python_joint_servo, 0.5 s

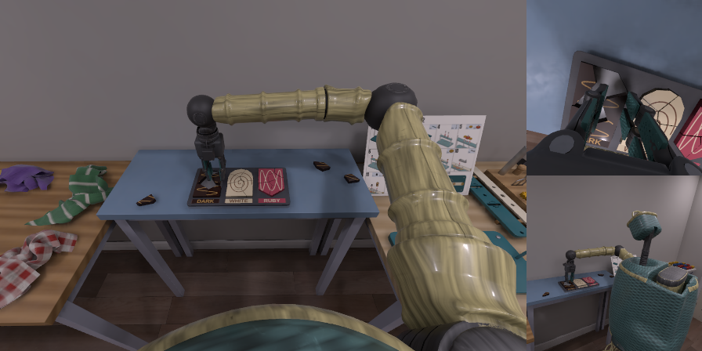R joints 97 32 83 104 -85 -86 87, 711 -19 51, 0 0 -100, -26 -97 0, 32. Torso joints 577. Head -16 44. Camera 130 -23 569, 69 -20 -69, -28 -96 0
arm.servo_j([1.694, 0.551, 1.451, 1.821, -1.487, -1.493, 1.520])
arm.gripper.move(0.032)
torso.move(0.577)
head.move(-0.281, 0.763)

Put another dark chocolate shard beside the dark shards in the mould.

arm.servo_j([1.689, 0.552, 1.441, 1.824, -1.496, -1.481, 1.522])
arm.gripper.move(0.028)
